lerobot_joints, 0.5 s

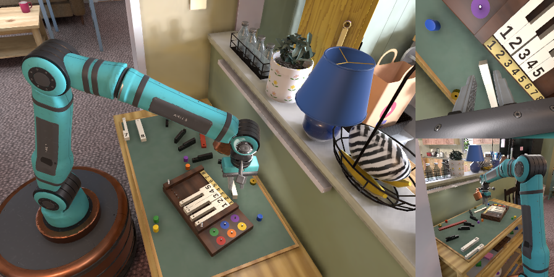R joints -10 12 99 0 69 -104, 747 122 74, 0 0 -100, -91 -41 0, 29. Camera 805 -502 863, -19 70 -68, 95 31 5
{"j1.pos": -10.2, "j2.pos": 11.8, "j3.pos": 99.3, "j4.pos": -0.2, "j5.pos": 68.6, "j6.pos": -104.2, "grip.pos": 26}

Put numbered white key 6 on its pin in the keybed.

{"j1.pos": -10.2, "j2.pos": 12.8, "j3.pos": 101.2, "j4.pos": -0.2, "j5.pos": 65.9, "j6.pos": -104.2, "grip.pos": 26}
